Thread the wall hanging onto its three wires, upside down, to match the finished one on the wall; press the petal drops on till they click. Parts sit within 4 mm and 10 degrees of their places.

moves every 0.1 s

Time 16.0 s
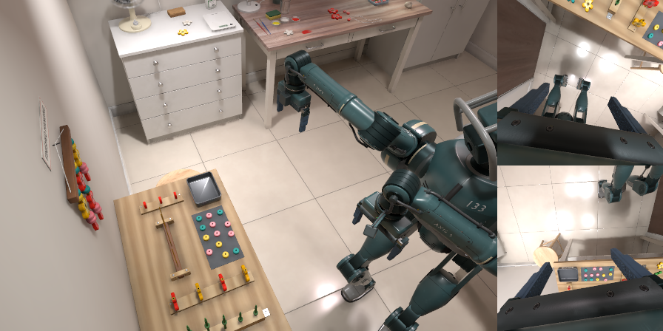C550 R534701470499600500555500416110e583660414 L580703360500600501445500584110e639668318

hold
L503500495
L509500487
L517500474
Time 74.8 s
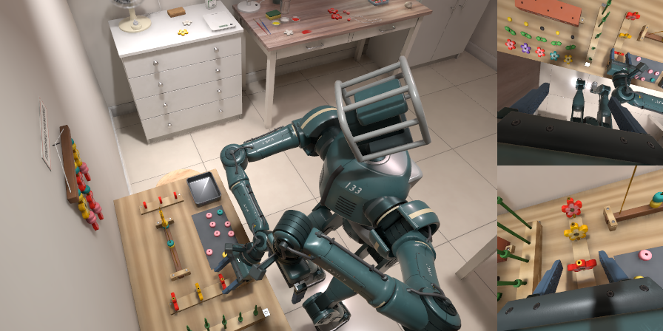C550 R477780362435571472461500592068e487725446 L521703334500600501460499591110e584673302

R500515500500500500477
R500508501
R501504500
R500501500
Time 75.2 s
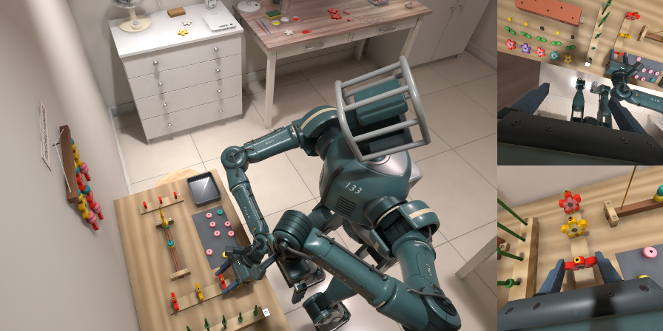C550 R477783362435571472461500592056e488727446 L521703334500600501460499591110e584673302

hold
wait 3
R500492500
R500483500
R500473500
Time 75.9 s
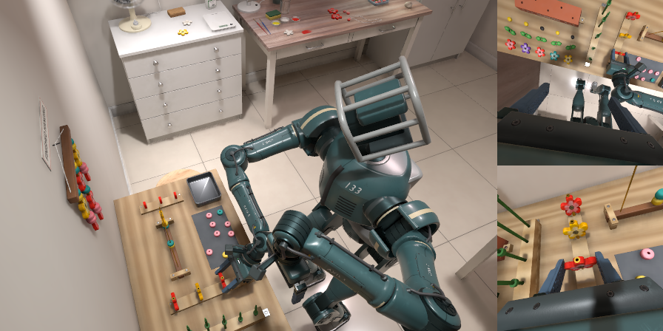C550 R477779362435571472461500592055e487726446 L521703334500600501460499591110e584673302

R499467501
R492463507
R485462515
R478464523
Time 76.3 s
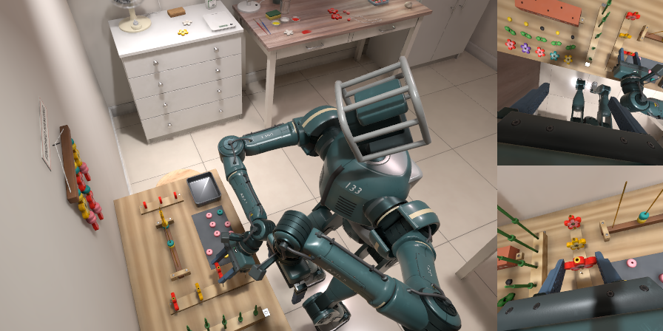C550 R474764365435571472461500592055e485717451 L521703334500600501460499591110e584673302

R473468528
R470469530
R470469530
R470469530
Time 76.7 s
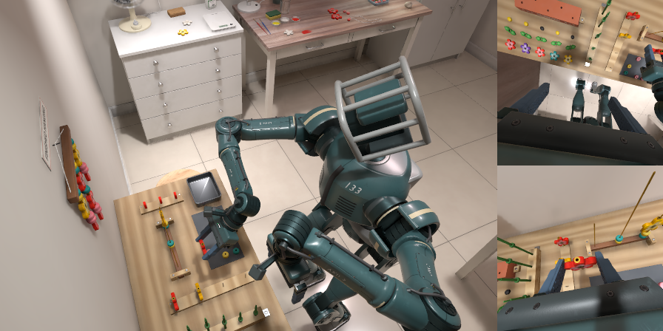C550 R461750378435571472461500592055e482710467 L521703334500600501460499591110e584673302

R471469530
R471469530500500501500
R470469530e504486530
R471469530e506484529
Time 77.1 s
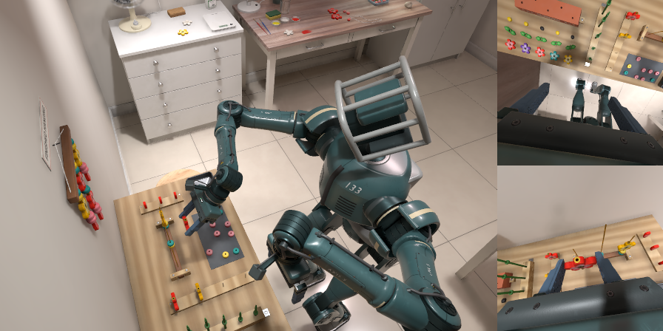C550 R448736391435571472460500592055e483704481 L521703334500600501460499591110e584673302

R472470529e506489525
R478477523e505494519
R485484515
R493493507
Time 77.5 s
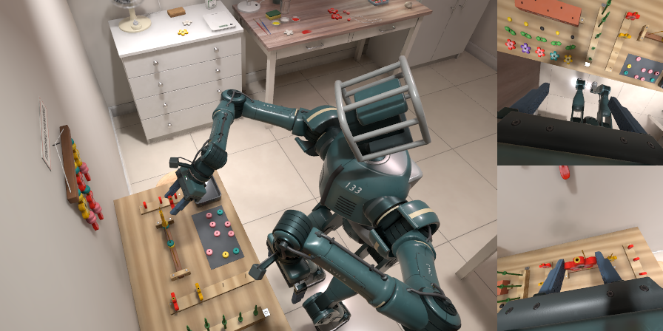C550 R439726401435571472461500592055e485700489 L521703335500600501460499591110e584673302

hold
hold
hold
hold
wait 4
